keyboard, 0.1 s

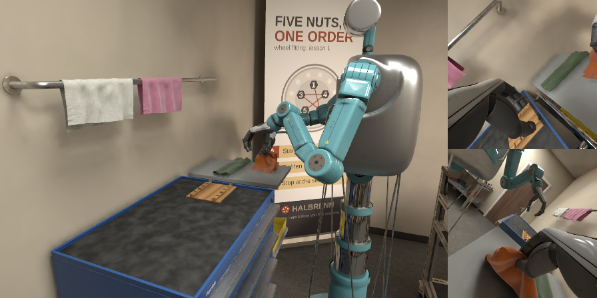R 225 402 1477, -16 93 -34, -40 -37 -84, 0, tips 15 45 122, 20 58 124, 4 57 123. L 127 306 1188, -18 98 11, 83 21 -52, 36, tips 15 -21 124, 21 -72 125, 4 -72 125. Base. Camera 1439, 0 24 97, 100 1 0

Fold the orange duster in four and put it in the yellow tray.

R> d3 f4 w4 k1
